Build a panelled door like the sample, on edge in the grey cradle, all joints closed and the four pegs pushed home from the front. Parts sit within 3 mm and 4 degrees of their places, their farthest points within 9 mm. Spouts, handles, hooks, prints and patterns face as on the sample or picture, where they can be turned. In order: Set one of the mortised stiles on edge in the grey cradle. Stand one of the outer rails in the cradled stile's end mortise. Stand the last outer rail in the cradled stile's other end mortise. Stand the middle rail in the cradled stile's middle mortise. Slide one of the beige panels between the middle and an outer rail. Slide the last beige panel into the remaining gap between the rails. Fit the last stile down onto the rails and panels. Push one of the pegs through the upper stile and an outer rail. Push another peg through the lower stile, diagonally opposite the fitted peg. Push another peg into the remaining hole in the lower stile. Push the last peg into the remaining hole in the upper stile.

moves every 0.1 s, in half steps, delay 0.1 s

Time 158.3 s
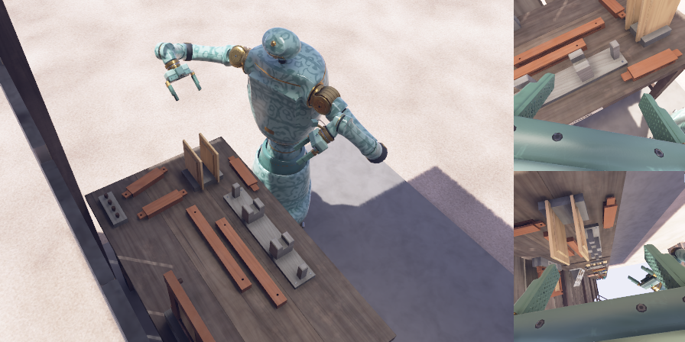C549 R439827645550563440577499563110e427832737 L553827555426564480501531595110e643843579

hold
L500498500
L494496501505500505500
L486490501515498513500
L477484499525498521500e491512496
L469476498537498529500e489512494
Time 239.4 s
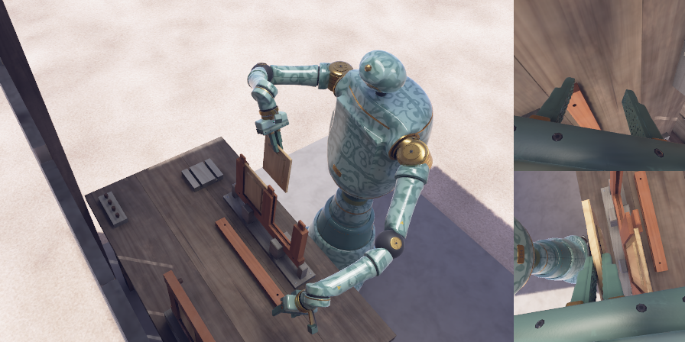C549 R534794528527588460417499444009e518775617 L536867407460591512408460493063e619805438

B501541481
B500534484
B500527488
B500519491
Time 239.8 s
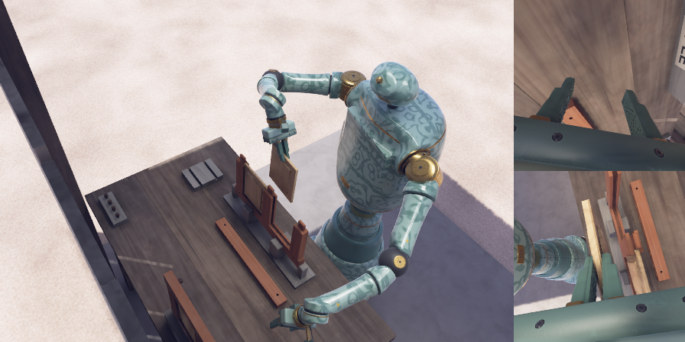C549 R538794517524588458414500449009e528775607 L534868397461591514408460498063e619805423

B500511495
hold
hold
hold
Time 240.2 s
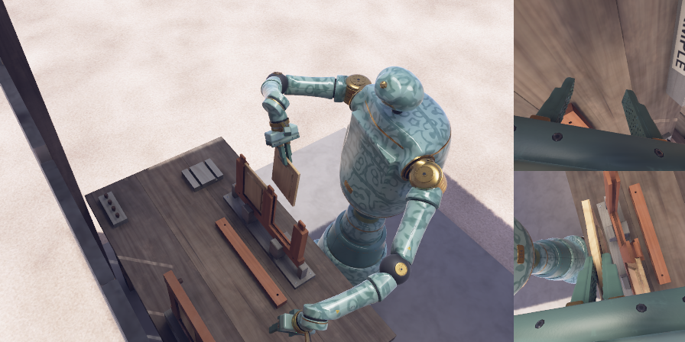C549 R540794514524588458413500450009e531775604 L533868394461591515408460499063e618805418

hold
hold
hold
hold
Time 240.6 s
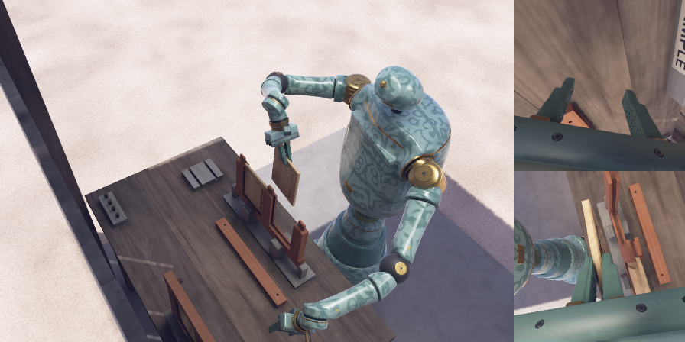C549 R540794514524588458413499450009e531775604 L533867394461591515408460499063e618805418

R503486493500502498500 L496502519504496499500
R506470478 L491506543512492497500
R509448457500502498500 L483510573519486494500
R512430442501502496500 L476514597525482493500
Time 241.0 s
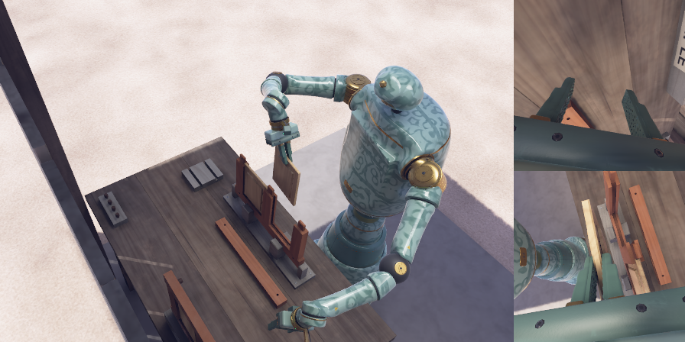C549 R540790511524587458413500451009e531771599 L532868400461590518408462494063e618806419

R512418430 L471516615531480491500
R508418423500498500500 L472516618533478491500
R501430418498492502500 L472514618533478491500
R495448419497488505500 L472514618533480491500
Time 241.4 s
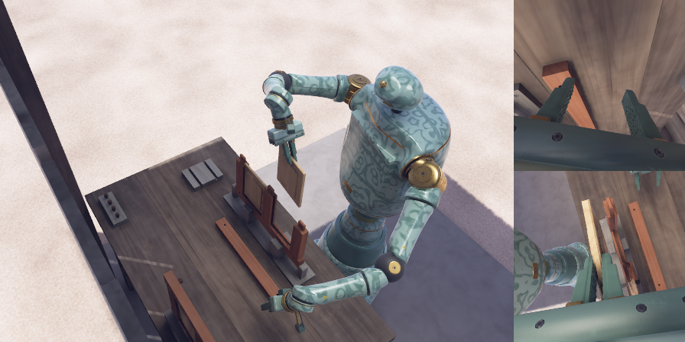C549 R542776498526587459413503451009e533761586 L527871420463588530408470475063e616810422

R490472435497490505500 L472518618532480489500
R489488457497492503500 L470520617530480489500e474520532
R492496481 L469520615531480491500
L470520609531482491500
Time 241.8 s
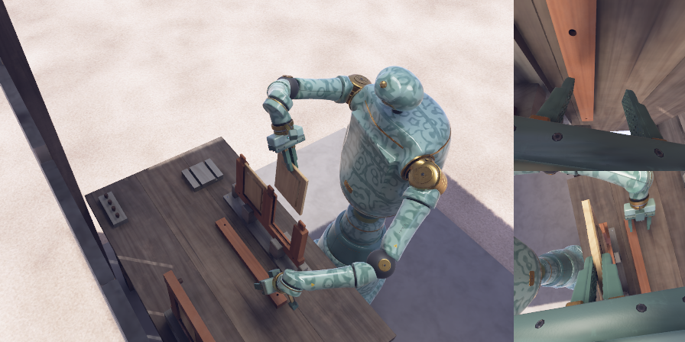C549 R540770485527588460417501444009e538755570 L521875445465582544411486456063e611815429

L477518585525486493500
R502498502 L485512556516490497500
L494506528508496498500
hold
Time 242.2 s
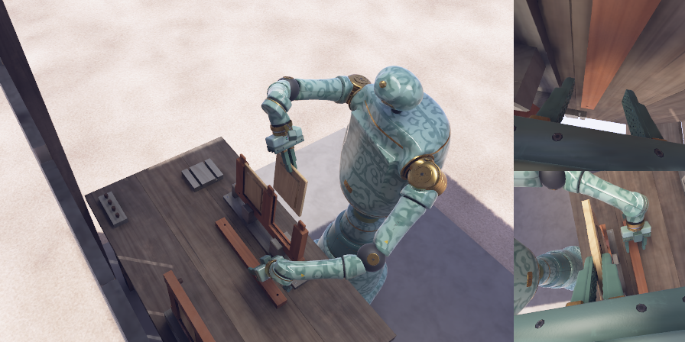C549 R540770484527587460417500444009e538755570 L516879463463576554416499445063e607819436

hold
hold
hold
R500506500 L497508505
R500516498498500502500 L492518512
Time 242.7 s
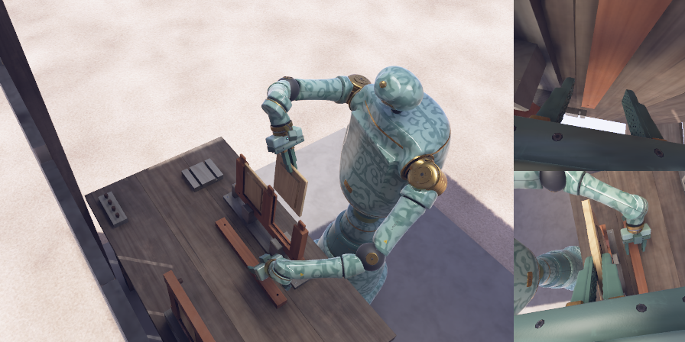C549 R540770484527587460417500444009e538755570 L516879464464575555416500445063e606820437

R498528500 L484532522
R498534502500500500500 L479542527
R500536502 L478542529
R502534500 L481536527
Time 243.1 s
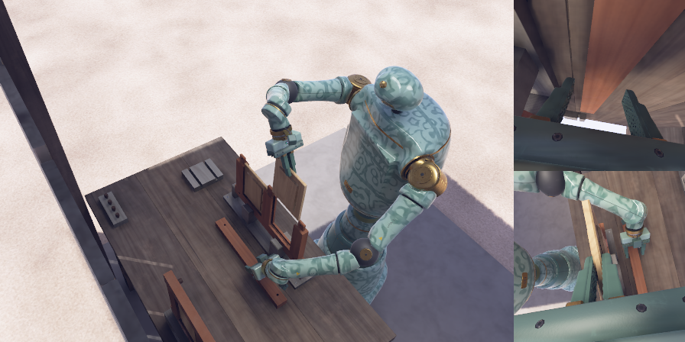C549 R540775484526587459417499444009e537759571 L513885468464575555416500445063e601821444

R502528500 L489524517498498500500
R502522502 L496512509
R502512502
L500500502
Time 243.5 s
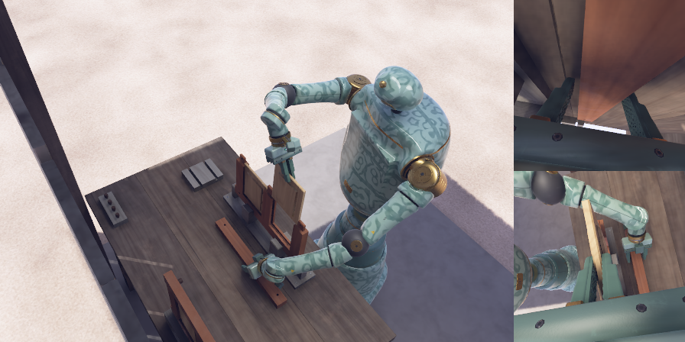C549 R540782484527587460417499444009e536763571 L510891472463575555417500445063e596821451

hold
L500498502500500500460
L502498500500500500460
L502498500500500500460
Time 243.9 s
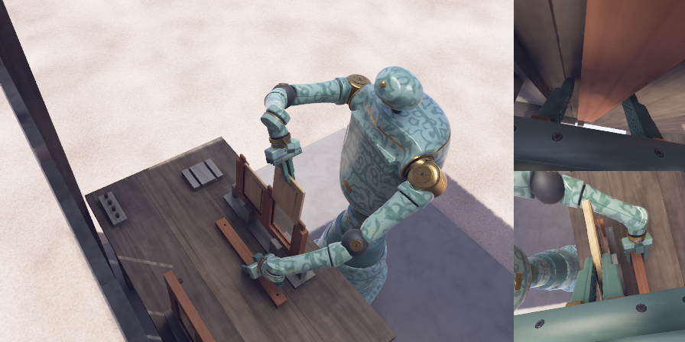C549 R540782484527587460417499444009e535764572 L510891472463575555417500445055e596821451

L502498500500500500490
L500498500500500500490
L500498500500500500490
hold
hold
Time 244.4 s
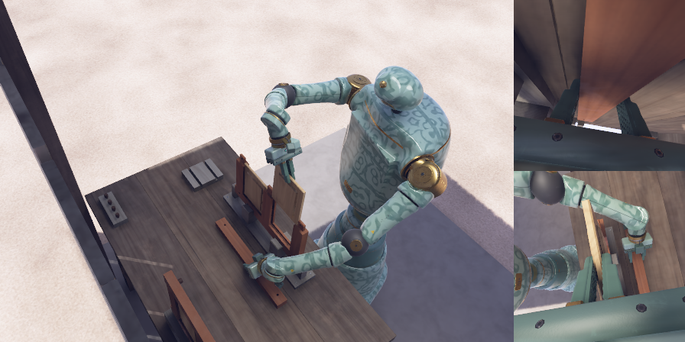C549 R540782483527587460417499444009e535764572 L510891472463575555417500445045e596821451

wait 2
R500524502 L500492500
R500554502 L500482500
R500586502 L500466500
R502604502 L502454500500500502500
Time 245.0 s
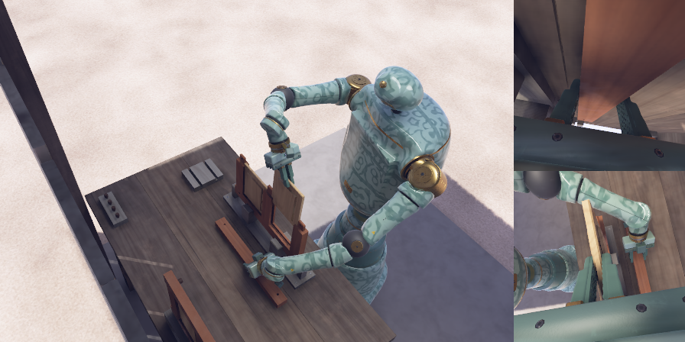C549 R540790484527587459417499444009e535768573 L510889472464576554417500445045e596821450

R502612502 L502446489499500506500
R502608502 L501446475496500511500
R502600502502498500500 L499444449489500517500
R502584502 L499442429485500524500e537482443
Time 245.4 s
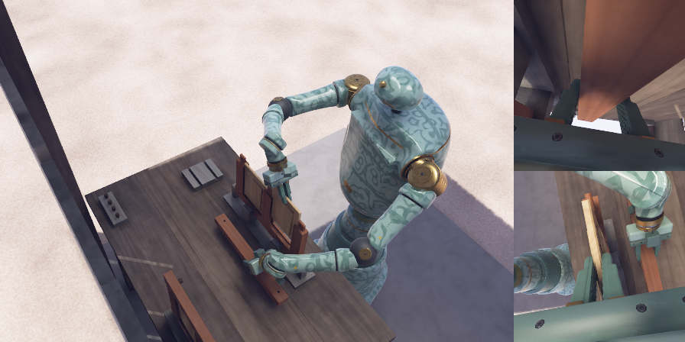C549 R540813483527587459417499444009e534783575 L510879468460575552417494444045e602820442

R502564502 L498434413482500530500
R502546502 L498430406480500533500
R502524502 L499432410480500531500
L499438420482500528500
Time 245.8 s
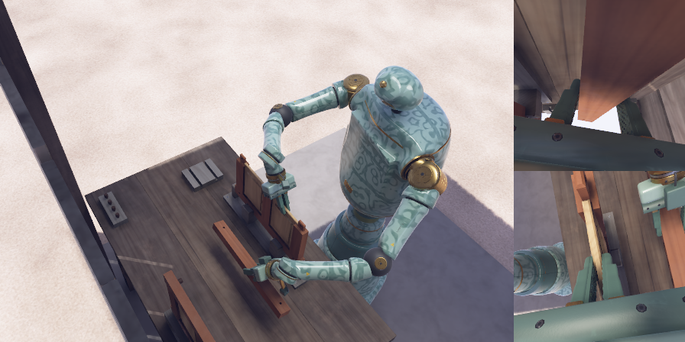C549 R540825483528587460418500443009e536792576 L509865450444571542421469447045e610816430

L498454441486500521500
L498470460491500514500
L498484482
hold
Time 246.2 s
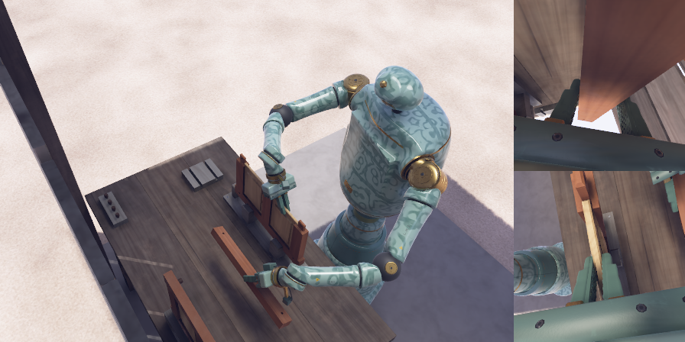C549 R540825483528587460418500443009e536793576 L508857439435567536426454451045e616814425

hold
hold
R500502500500500500514 L500496502498500500500
L498492502494500499500
R500500500 L493484504485498499500
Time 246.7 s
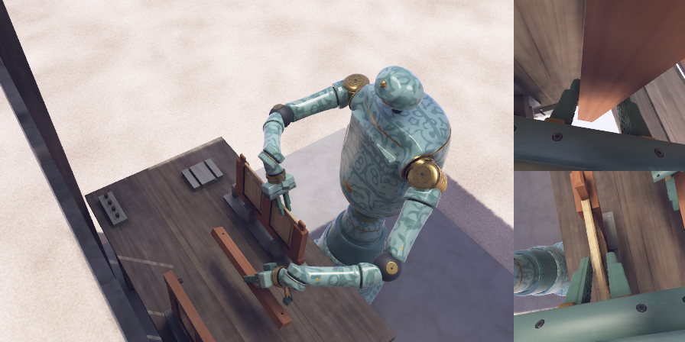C549 R540826483528587460418500443023e536793576 L508857438435567535426454451045e616814425

R500496502 L489476504475498497500
L485466507469500496500
R500496502 L484460510464502495500
R497486507 L482454512462502496500
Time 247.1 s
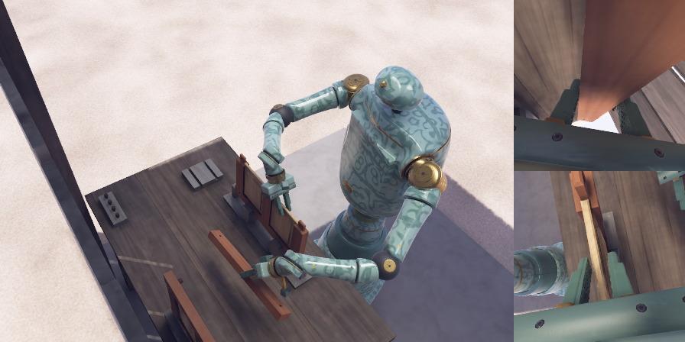C549 R540826483528587460418500443023e536793576 L505852439437574521425447460045e614810424

R493472514 L483448514461500498500
R489454523 L481440518461502500500
R484442528 L481432525462504504500
R479434535 L485422534465506509500
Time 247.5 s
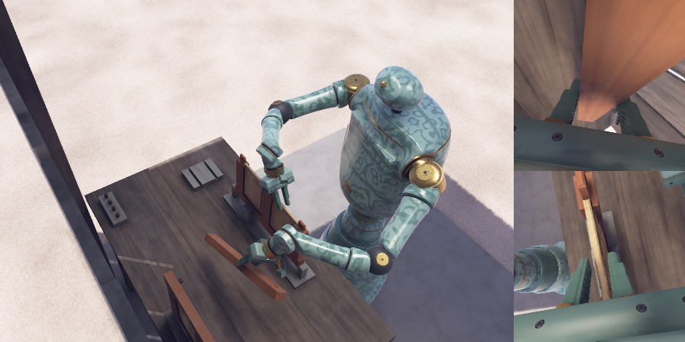C549 R537817487527587460418500443023e534788579 L501840443437578497424438480045e605803426

R472430543500500500527 L489412543468508515500
R468422552 L498408556478512523500
R462416559 L506410566488516529500
R458414564 L520420573499518535500
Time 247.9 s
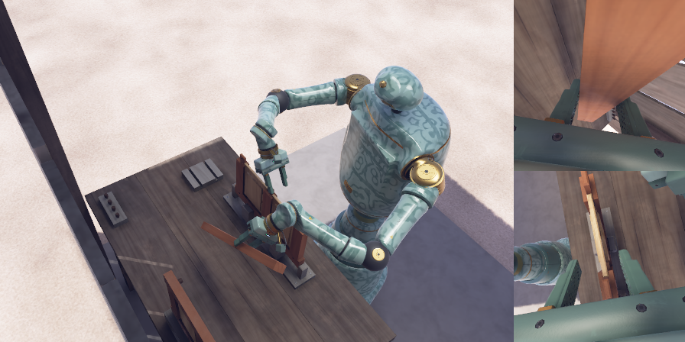C549 R530802498527587460418500443050e532778587 L500822454426566489434425497045e603800426

R460416562 L529430578506518536500
R470432549500500500500 L535442578508516537500
R479452535 L540450581508516537500
R492478518 L545456585508516537500
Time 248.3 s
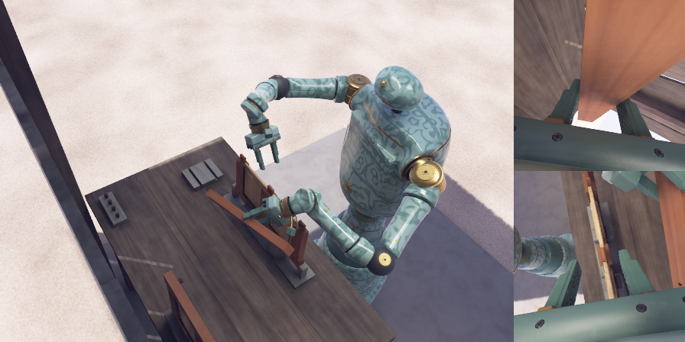C549 R523788508527587460418500443050e531769593 L507809470410544502456410499045e609805424

R497492507 L550462590506514538500
L555466595504512538500
L557468596502510538500
L557472592500508537500
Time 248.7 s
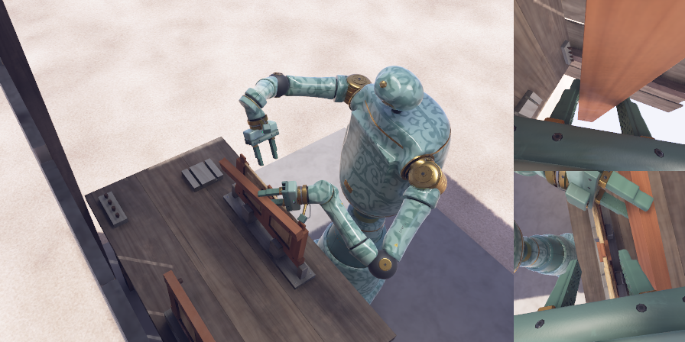C549 R523787509527587460418500443050e531768593 L517802486403521510478402498045e612813426

L553478585499506533500
L540486563497504525500
L525490542497502517500
L512494520
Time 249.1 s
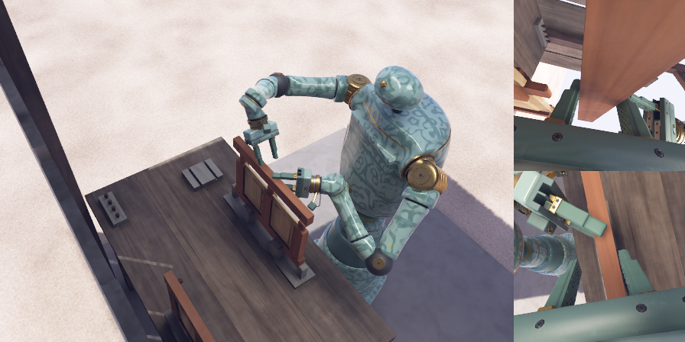C549 R523787509527587460418500443050e531768593 L527798501401501513499400499045e614825435

hold
hold
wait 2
R505508497
R508522490
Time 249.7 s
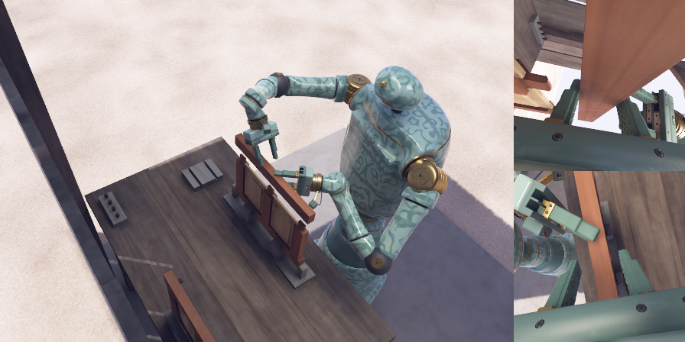C549 R523787509527587460418500443050e531768593 L528798503401499513501400499045e614826437

R515538483
R518548478
R519550475
R516544478
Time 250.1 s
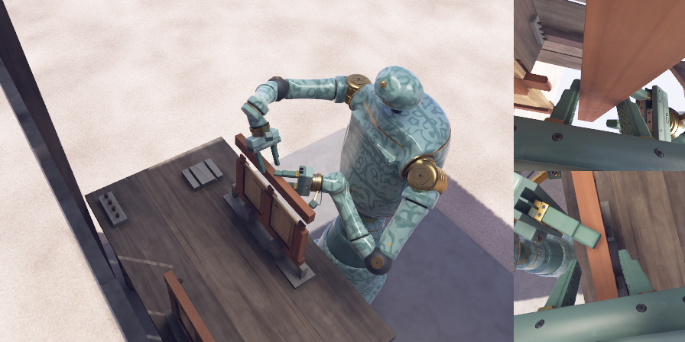C549 R525796505527587460418500443050e531775591 L528798503401499513500400499045e614826437

R512528487
R507516494
hold
R502500500
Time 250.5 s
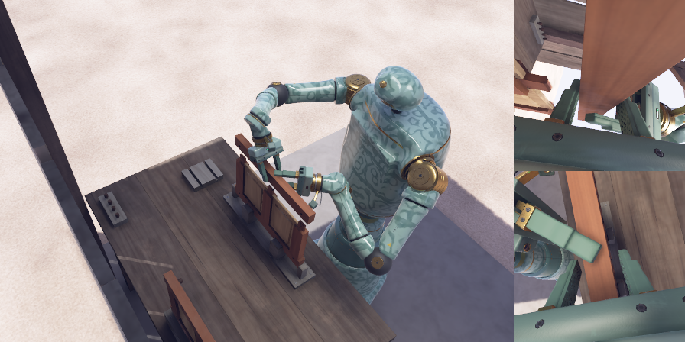C549 R527801502527587460418500443050e531778591 L528798502401499513500400499045e614826437

L502498502
R502498500500500500460
R502498500500500500460
R502498502500500500460
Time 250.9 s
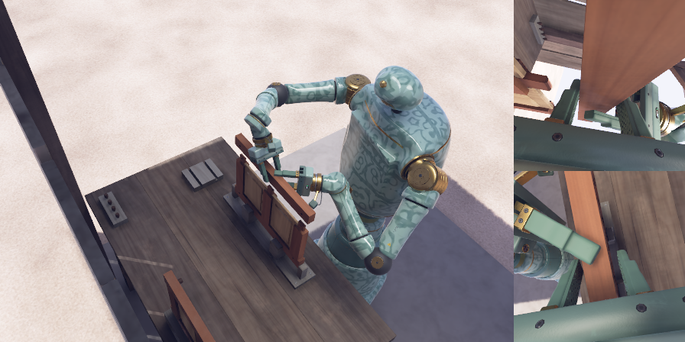C549 R527801502527587460418500443030e531778590 L528798503401499513500400499045e614826437

R500500502498502500490
R500500500498502500490
R500498500500500500490
hold
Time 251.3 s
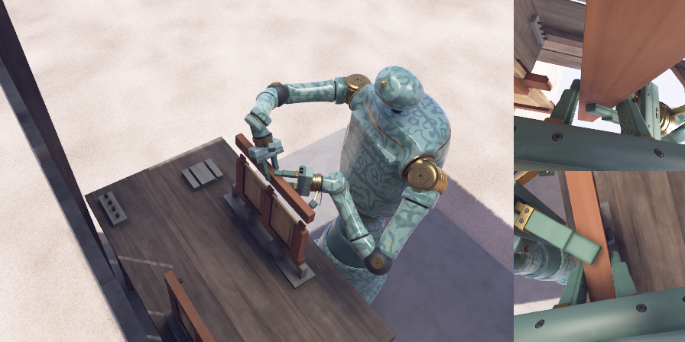C549 R527801502527587459417500444028e531778591 L528798503401499513500400499045e614826437

hold
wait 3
L502498502500500500512
hold
hold
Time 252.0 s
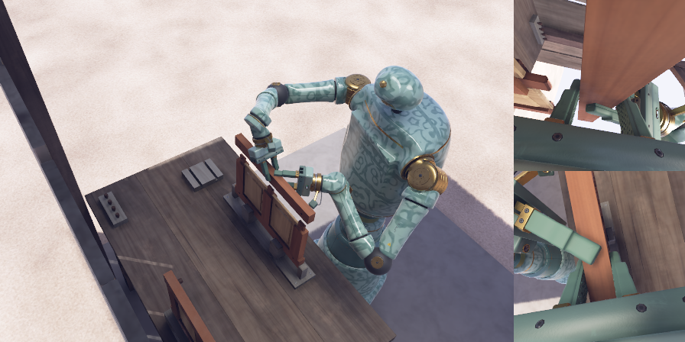C549 R527801502527587460417500444028e531778590 L528798503401499513500400499057e614826437

hold
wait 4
L508500498
L522500497e510498490
L542500495
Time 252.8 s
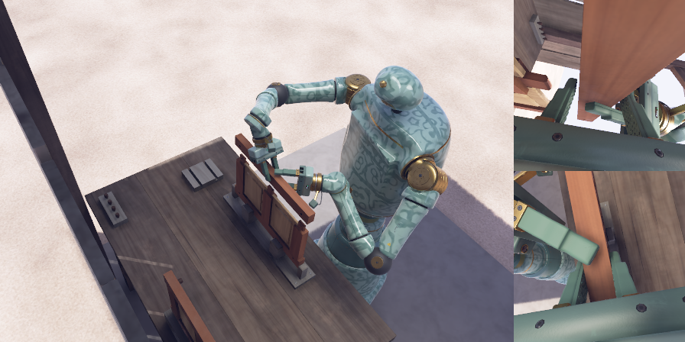C549 R527801502527587460417500444028e531778590 L529798503401499513500400499057e615826436

L560498493
L557488498499500504500
R502498500 L536470505499502513500
L514444509496504521500
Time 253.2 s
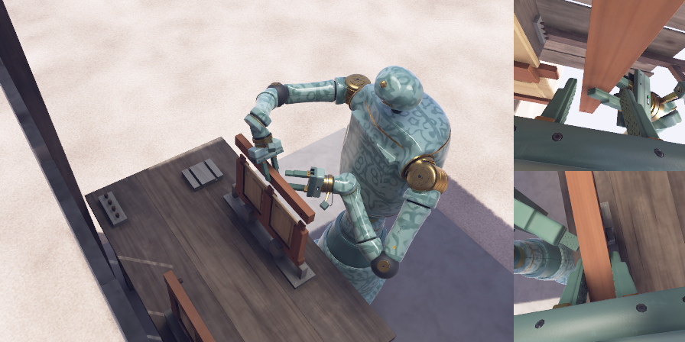C549 R527801502527587460417500444028e531778590 L538797501401498513501400499057e620827434

R502500500 L502414510496506531500
L495394497497504535473e468468486
R502498500 L493388475498500531500e472456475
L491396447503494522500e485452466
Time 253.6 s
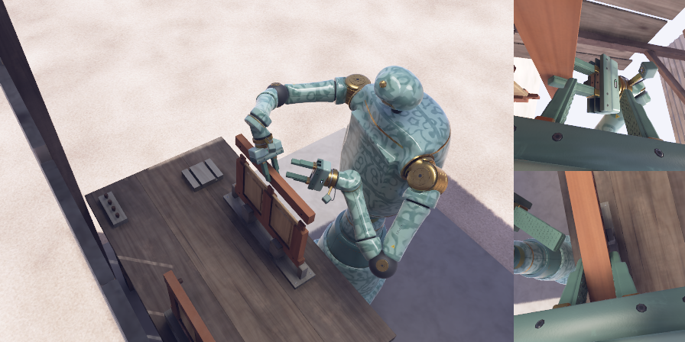C549 R528802502527587460417500444028e531778590 L540781502403479516521402501055e617824433

L491412420507490513500
L491432402511486504500
L493450389515482495500
L495466380520480490500
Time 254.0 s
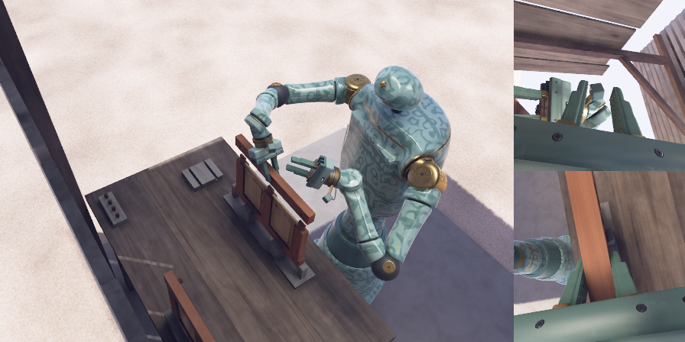C549 R528802502527587460417500444028e531778590 L537764488405469509531405499030e616814425

L496480378522478487500e543466460
L498490376526478486500e545468464
L502496377528476486500e544472468
L505506380530476485500
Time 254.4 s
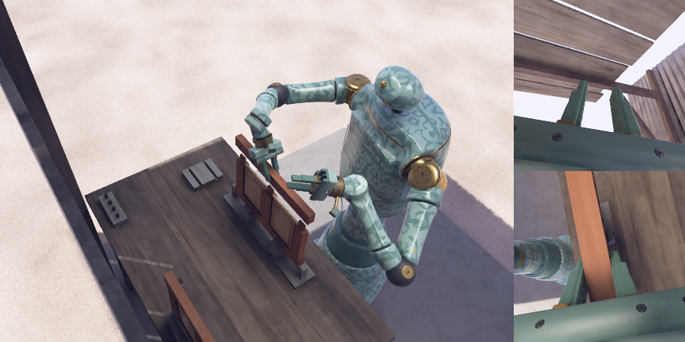C549 R528802502527587459417500444028e531778590 L535759462403478491523403488030e625807416

L508510384532476485500
L511514387532478485500
L512518393532478487500
L513522397532476487500
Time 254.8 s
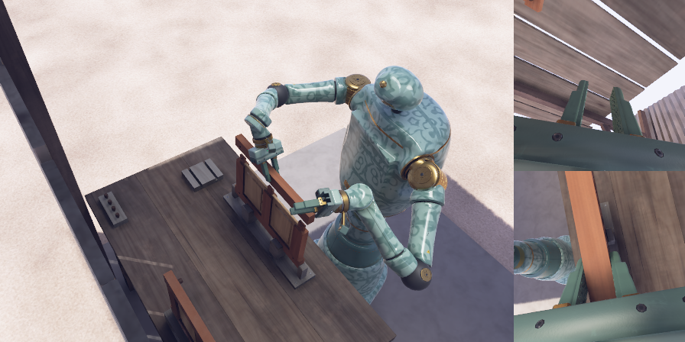C549 R528802502527587460417500444028e531778590 L536761438404493472515406470030e634802411

L516524403532476489500
L517524406533476491500
L520528410533478491500
L520528414533478493500
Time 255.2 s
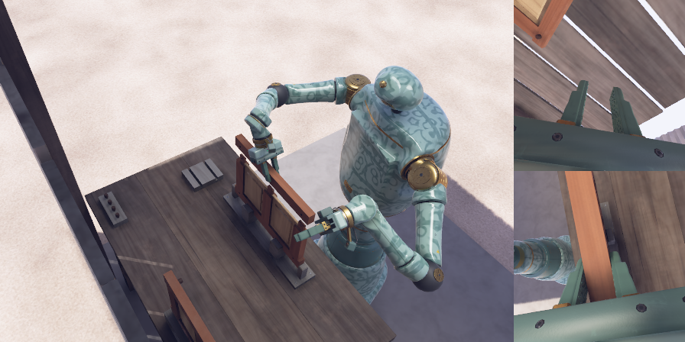C549 R528802502527587460417500444028e531778590 L538766417410509457514414451030e640800409

L521530418533478493500
L522530422534476495500
L523530426534476495500
L523532428534476495500
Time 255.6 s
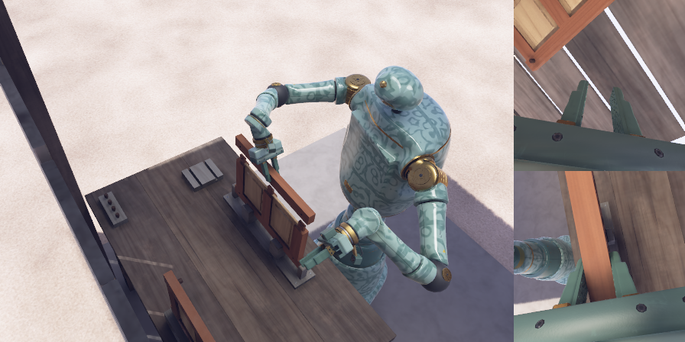C549 R528802502527587460417500444028e531778590 L542772399418525448519427435030e644798408

L524530429534476497500
L526532431533476499500
L527532435533476499500
L523530446528478498500
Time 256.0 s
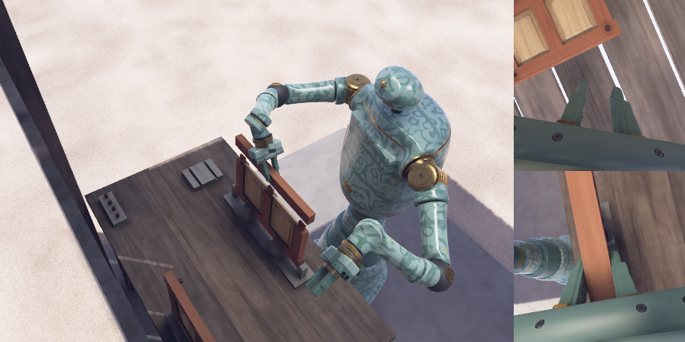C549 R528802502527587460417500444028e531778590 L547780383430542443531446422030e646796408

L518522459522484499500
L511514475515490501500
hold
L504500499502498500500
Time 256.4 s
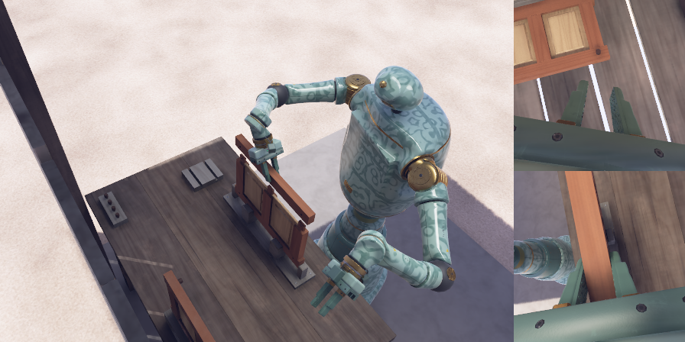C549 R527802502527587460417500444028e531778590 L550784375436551443539457418030e646796407

hold
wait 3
R502496502
hold
hold
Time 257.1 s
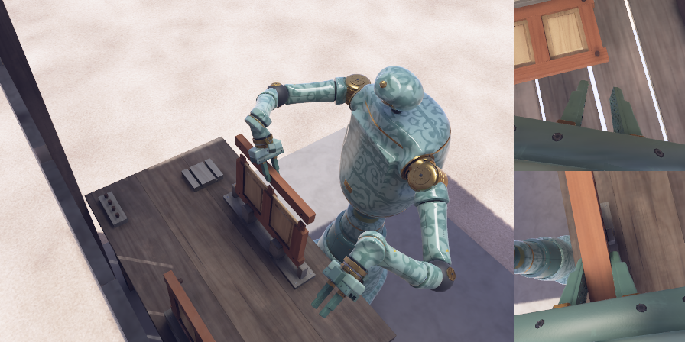C549 R528802502527587460417500444028e531778590 L550785375436552443539458418030e646796407

hold
R500512500
R498528500
R498538502
R500538502
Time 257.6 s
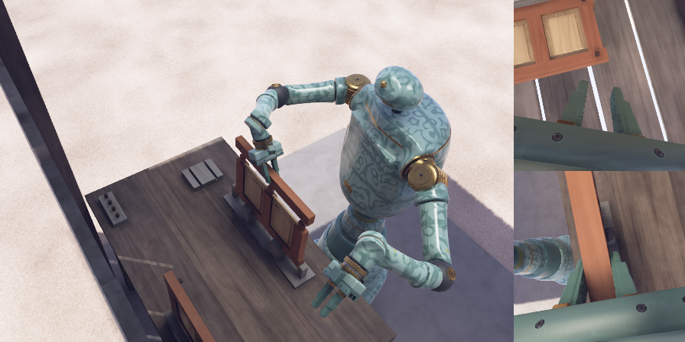C549 R528804502527587460417500444028e531780590 L550785375436552443539458418030e646796407

R502532502
R502524502
R500518502 L502498500
R500514500
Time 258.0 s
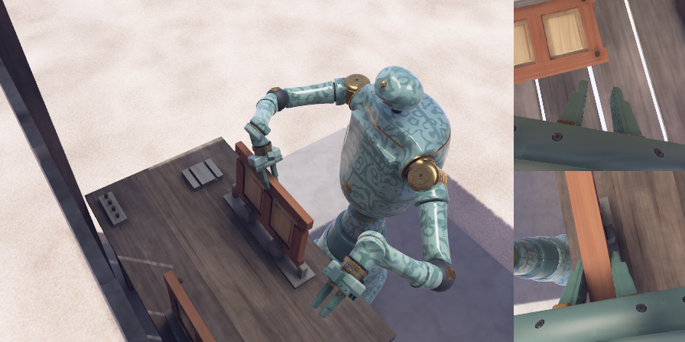C549 R527812502527587459418500443028e532785591 L550785375436552443539458418030e646796407

R500514502
Re502516502
hold
hold
